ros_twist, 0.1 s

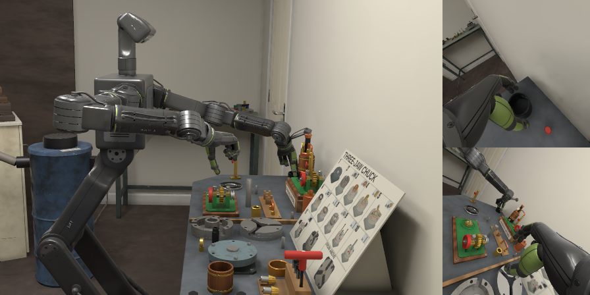R 364 -337 202, 27 30 -91, 61 68 41, 59, tips 15 10 125, 24 84 126, 7 84 125, -10 40 66, -21 39 60. L 679 193 41, 26 -5 -96, -17 -99 0, 72, tips 15 -3 125, 24 -91 126, 6 -90 125, -10 -40 66, -21 -39 60. Base. Camera 305 -1729 546, 3 98 -21, 100 -3 3

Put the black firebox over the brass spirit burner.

right_twist: {linear: {x: 0.000, y: 0.000, z: 0.000}, angular: {x: 0.00, y: 0.00, z: 0.00}}
right_gripper: {position: 0.059}
right_thumb: {thumb_x: 0.000, thumb_y: 0.000, thumb_z: 0.000}
right_index: {index_x: 0.000, index_y: 0.000, index_z: 0.000}
right_middle: {middle_x: 0.000, middle_y: 0.000, middle_z: 0.000}
right_ring: {ring_x: 0.000, ring_y: 0.000, ring_z: 0.000}
right_little: {little_x: 0.000, little_y: 0.000, little_z: 0.000}
left_twist: {linear: {x: 0.000, y: 0.000, z: 0.000}, angular: {x: 0.00, y: 0.00, z: 0.00}}
left_gripper: {position: 0.072}
left_thumb: {thumb_x: 0.000, thumb_y: 0.000, thumb_z: 0.000}
left_index: {index_x: 0.000, index_y: 0.000, index_z: 0.000}
left_middle: {middle_x: 0.000, middle_y: 0.000, middle_z: 0.000}
left_ring: {ring_x: 0.000, ring_y: 0.000, ring_z: 0.000}
left_little: {little_x: 0.000, little_y: 0.000, little_z: 0.000}
cmd_vel: {linear: {x: 0.000, y: 0.000}, angular: {z: 0.00}}
